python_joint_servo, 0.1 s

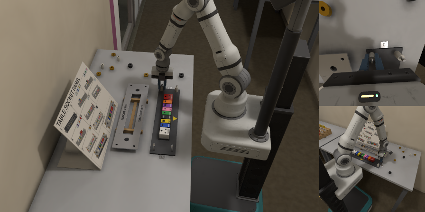R joints 24 28 131 -1 21 60, 418 -157 32, 0 0 -100, -99 -13 0, 16. Torso joints 480. Base. Camera 179 1176 1145, 14 -72 -68, -98 -20 1
arm.servo_j([0.411, 0.490, 2.282, -0.010, 0.367, 1.039])
arm.gripper.move(0.016)
torso.move(0.480)
base.move(0.000, 0.000, 0.000)

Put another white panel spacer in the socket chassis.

arm.servo_j([0.411, 0.493, 2.282, -0.011, 0.365, 1.039])
arm.gripper.move(0.030)
